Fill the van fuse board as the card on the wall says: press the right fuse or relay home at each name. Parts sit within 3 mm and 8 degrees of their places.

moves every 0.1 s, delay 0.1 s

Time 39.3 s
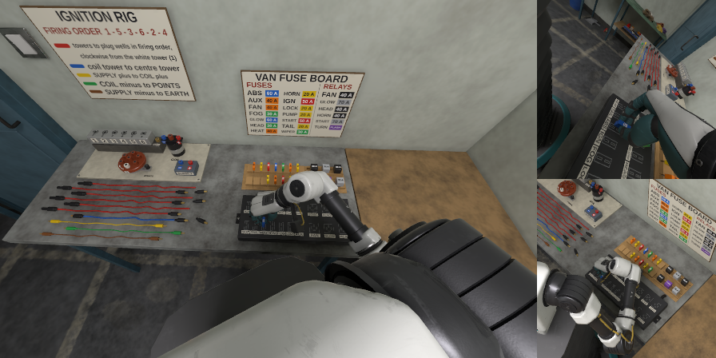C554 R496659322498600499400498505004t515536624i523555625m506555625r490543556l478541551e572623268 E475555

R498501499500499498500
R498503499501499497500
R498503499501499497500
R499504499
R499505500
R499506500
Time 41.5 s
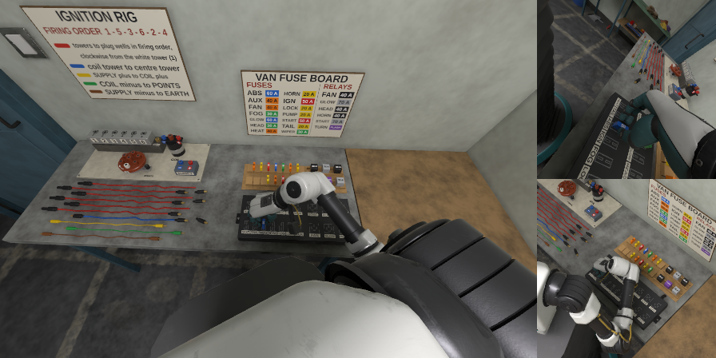C554 R496658322500600500400500505014t515533624i523561626m506562625r490542558l478540553e573622268 E475555

R510499500i501501500
R505504500r500498503l500500502
R501506500t500499501r500498503
R500507500r500499503l500500502
R500509500
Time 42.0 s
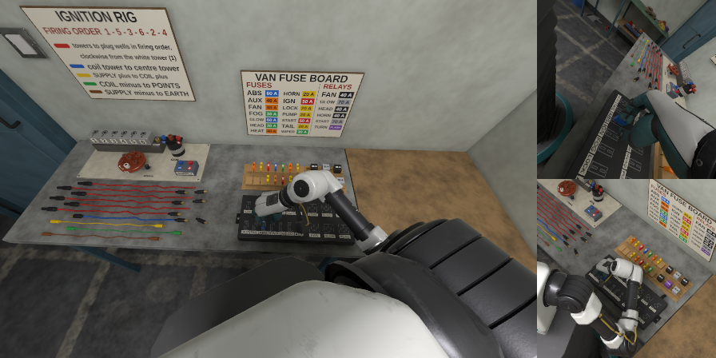C554 R500659322500600500400500505015t514532625i524561625m506562625r490539564l478539557e576621268 E475555

R500512500i500501500r500501501l501500502
R501515500r500501501
R502517501i500503501r500501501
R501513501m500503502
Ri500505502m501505502
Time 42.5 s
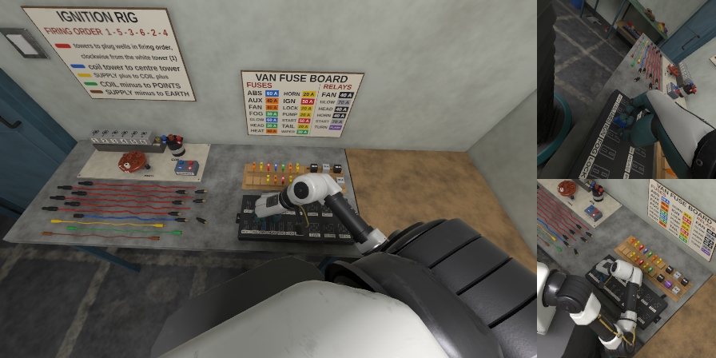C554 R499661323498600500400498505012t514532625i523558623m506559624r490540566l479539560e575621268 E475555

Ri500506503m501506503
Rt501500499i500507503
Rm501507503
R501505501i501508504
R499491501i501509504m501508504
R498484512i501509503m500506503
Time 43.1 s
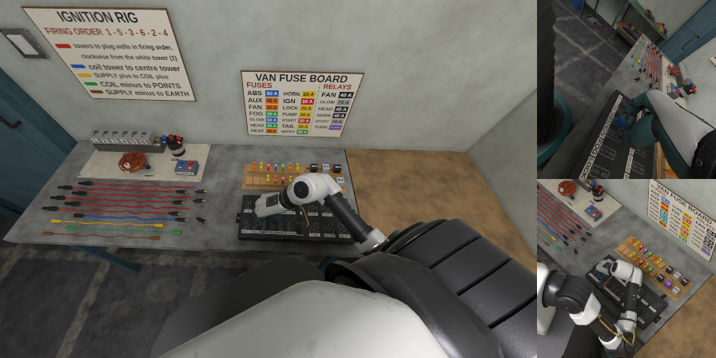C554 R499660323499600500400499504015t515532624i523560626m507563625r490540566l479539560e575621269 E475555

R497486531i500502500m499500500
R498493547i500496498m499496498
R499498553500499500500i500495498
R500500555m500497499
R500501555
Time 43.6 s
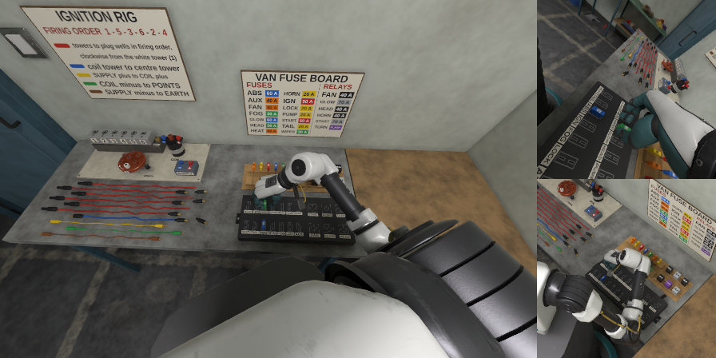C554 R499656342500600500400500504016t515531624i524563626m506563626r490540566l479539560e568620285 E475555

R500501553
R500500550
R500502543
R500507533501499500500
R500510520
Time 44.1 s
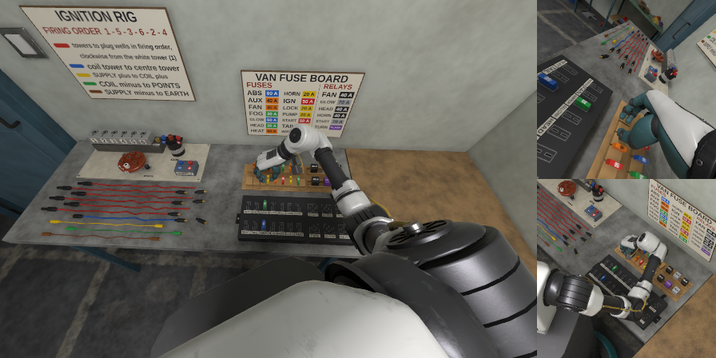C554 R500658367500600499400500504016t515531624i524562625m506562625r490540566l479539560e557615301 E475555

R500510508
R500507501
hold
hold
hold
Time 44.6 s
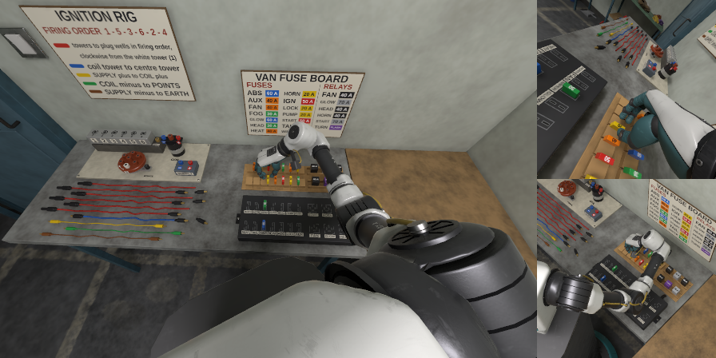C554 R500662371499600500400499503016t515531624i524562625m506562625r490540566l479539560e555614303 E475555

hold
hold
R500498498
R500498497
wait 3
R500504500
